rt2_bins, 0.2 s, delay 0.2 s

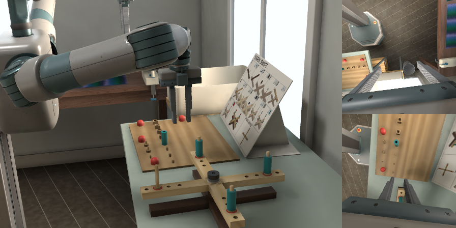R 529 -166 159, 0 -1 -100, 100 1 0, 35. L 425 542 345, 0 0 -100, 0 100 0, 128. Base. Camera 267 -1494 673, 16 93 -34, 98 -18 -4

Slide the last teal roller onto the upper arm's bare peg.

0 120 161 117 128 128 128 186 128 128 128 128 128 128 0 128 128 128
